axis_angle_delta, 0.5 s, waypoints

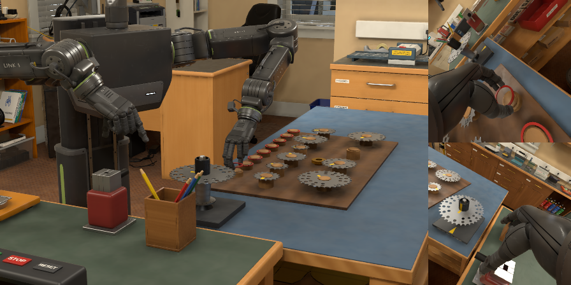R 502 -297 207, -11 28 -95, 92 38 0, 59, tips 12 -11 103, 13 86 105, 5 37 62, -8 34 55, -18 32 50. L 417 107 44, 1 1 -100, -27 96 0, 38, tips 13 -13 105, 20 -64 106, 5 -64 105, -8 -34 55, -18 -33 49. Base. Camera 1635 -1079 557, -71 65 -26, 67 74 -1

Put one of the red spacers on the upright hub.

right position: 0.0 -0.1 0.0; thumb: 0.0 0.0 0.0; index: 0.0 0.3 -0.1; ring: 0.0 0.1 0.0; little: 0.0 0.0 0.0
left position: 8.1 -14.3 10.7; rotation: 0.00 0.00 1.00 27.3; gripper: 3.6; thumb: 0.0 -0.2 0.0; index: 0.0 0.1 0.0; middle: 0.0 0.0 0.0; ring: 0.0 0.0 0.0; little: 0.0 0.0 0.0
base: 0.0 0.0 0.0
